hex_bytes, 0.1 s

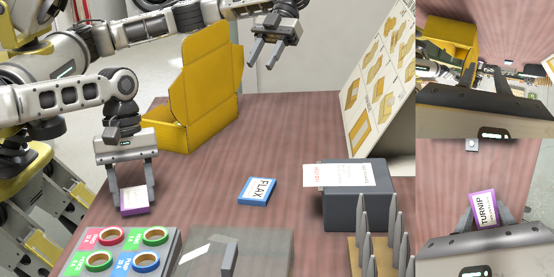R -187 537 920, 3 97 -24, -99 -1 -16, 52. L 85 427 1304, -49 58 -65, 80 0 -60, 42. Base. Camera 1377, -4 42 90, 100 9 0

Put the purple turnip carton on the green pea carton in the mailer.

7FE80A6E88088007DA8BB8008008008008008009EE800800800
